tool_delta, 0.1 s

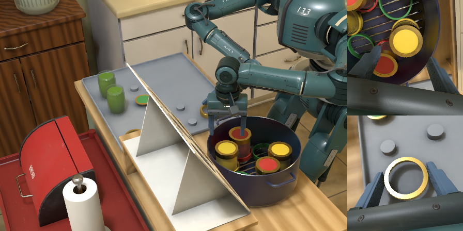R 75 1110 1512, -75 63 -22, -30 -1 95, 71. L 110 969 1207, 0 100 -1, -99 0 11, 78. Base. Camera 1141, -3 60 80, 100 5 0

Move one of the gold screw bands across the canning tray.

R492499506500500500516 L500500488500500500500 B500500500
